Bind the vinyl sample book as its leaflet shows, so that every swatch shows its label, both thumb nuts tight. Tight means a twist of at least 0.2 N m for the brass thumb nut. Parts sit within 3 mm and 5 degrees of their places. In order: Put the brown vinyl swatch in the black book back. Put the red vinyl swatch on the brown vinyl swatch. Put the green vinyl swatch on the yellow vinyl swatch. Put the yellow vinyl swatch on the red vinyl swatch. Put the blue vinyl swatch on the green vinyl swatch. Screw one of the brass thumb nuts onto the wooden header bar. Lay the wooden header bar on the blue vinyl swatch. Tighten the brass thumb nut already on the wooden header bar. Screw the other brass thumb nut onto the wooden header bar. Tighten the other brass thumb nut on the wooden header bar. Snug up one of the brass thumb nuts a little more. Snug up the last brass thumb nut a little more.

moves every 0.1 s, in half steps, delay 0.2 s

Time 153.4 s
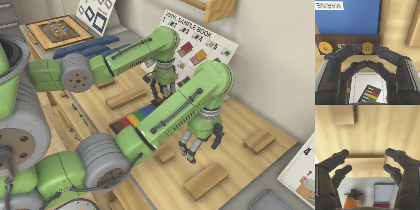C541 R533638360500600500580500561071t518457647i518543647m482543646r482457646e472603322 L507650432500600501450499587017t518516646i518483646m482495642r482505642e437603405

L499496494500522498500
hold
L498498498500500500500
hold
hold
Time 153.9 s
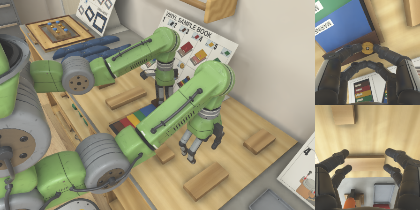C541 R533638360500600500580500561071t518457647i518543647m482543646r482457646e472603322 L508650431500600500483500598017t519516646i518483646m482495642r482505642e437605404

L496496491500540500500
L497496486500574500500
L496498489500560500500
L497498494500526500500
hold
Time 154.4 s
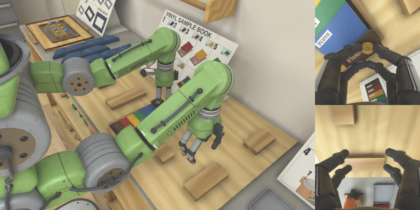C541 R533638360500600500580500561071t518457647i518543647m482543646r482457646e472603322 L508650429500600500516500599017t519516646i518483646m482495642r482505642e437606404

hold
L495496495500522500500
L495496493500542500500
L495498493500534500500
Li501538478m500524486
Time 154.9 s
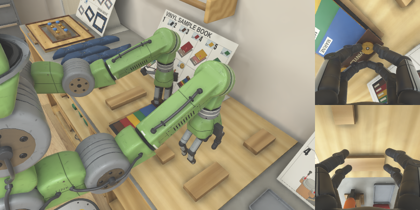C541 R533638360500600500580500561071t518457647i518543647m482543646r482457646e472603322 L508649429500600500529500596017t519516646i518483646m482495642r482505642e437606404

hold
hold
L495496495500520500500
L495496493500538500500
L495498495500530500500
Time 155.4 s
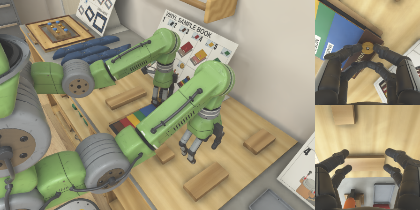C541 R533638360500600500580500561071t518457647i518543647m482543646r482457646e472603322 L508650428500600500543500590017t519517646i518483646m482495642r482505642e437607403

L495498497500512500500i501538478
Li501538478
Li501538478
L498496498500504500500i502537478
L495496497500518500500i502538478
L493496495500530500500i502538478
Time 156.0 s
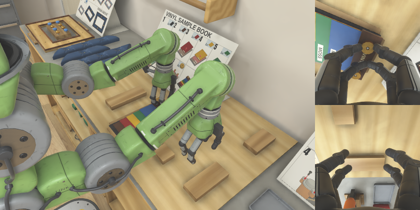C541 R533638360500600500580500561071t518457647i518543647m482543646r482457646e472603322 L507650428500600500555500584017t519517646i518483646m482495642r482505642e437608403

L493498495502526500500i502538478
Li502538478
L498496498i502538478
Li502538478
L498496498500502500500i502538478
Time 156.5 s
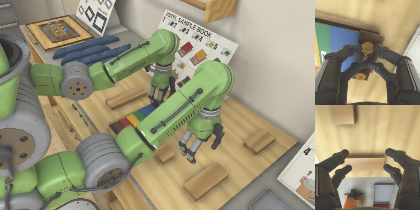C541 R533638360500600500580500561071t518457647i518543647m482543646r482457646e472603322 L507650427500600500567500574017t520516646i518483646m482495642r482505642e436609402

L495496497500518500500i502538478
L493496495500532500500i502538478
L493498497500526500500i503538478
L496498499i503538478
Li503538478
Lt498473487i503538478
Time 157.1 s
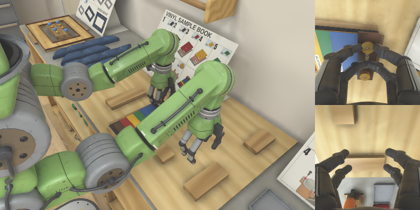C541 R533638360500600500580500561071t518457647i518543647m482543646r482457646e472603322 L506650427500600500578500563017t520516646i518483646m482495642r482505642e436609402

L496496499500504500500i503538478
L495496497500518500500i503538478
L493498497500532500500i503538478e498492498
L493498497500526500500i503538478
L496498499500512500500i503538478
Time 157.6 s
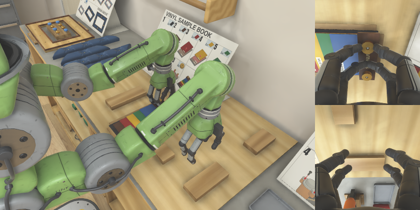C541 R533638360500600500580500561071t518457647i518543647m482543646r482457646e472603322 L506650426500600500584500554017t519517646i518483646m482495642r482505642e436609402

Li504538478
Li504538478
L496498499500506500500i504538478
L493498497500520500500i504538478
L493498497500532500500i504538478
L493498497500526500500i504537478
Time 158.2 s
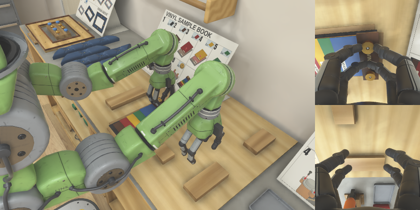C541 R533638360500600500580500561071t518457647i518543647m482543646r482457646e472603322 L506650426500600500587500549017t519517646i518483646m482495642r482505642e435609402

Lt498473486i504538478
Li504537478
Li504537478
L498496498500506500500i504537478
L496498499500518500500i504537478
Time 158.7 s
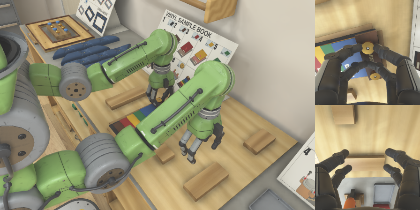C541 R533638360500600500580500561071t518457647i518543647m482543646r482457646e472603322 L505650426500600500593500537018t519517646i518483646m482495642r482505642e435609402

L493498497500530500500i504538478
L493496497500524500500i505538478e500496498
Li505537478
Li505537478
Li505537478
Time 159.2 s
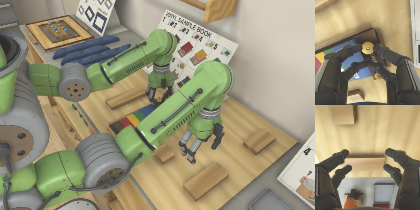C541 R533638360500600500580500561071t518457647i518543647m482543646r482457646e472603322 L505649426500600499597500523018t519517646i518483646m482495642r482505642e435610402

L496498499502504500500i505537478
L494498499500518500500i505537478
L493498497500530500500i505537478
L494498499500524500500i505537478
Li505537478
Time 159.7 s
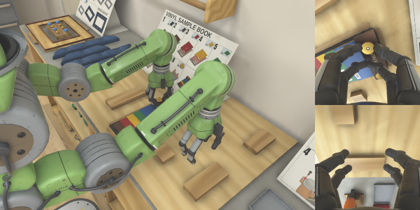C541 R533638360500600500580500561071t518457647i518543647m482543646r482457646e472603322 L504650426500600500599500516018t519517646i518483646m482495642r482505642e434610402

Li505538478
Li505537478
L496498499500506500500i505537478
L494498499500518500500i505537478
L492498500500530500500i506537478
L493498497500524500500i506537478
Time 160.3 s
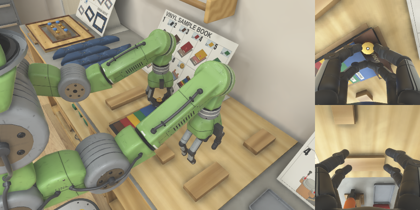C541 R533638360500600500580500561071t518457647i518543647m482543646r482457646e472603322 L504650426500600500600500508018t519517646i518483646m482495642r482505642e434610402

L495498493i506535480
Li506534481
Li506534481
L497498496500500500500i506534481
Li506534481
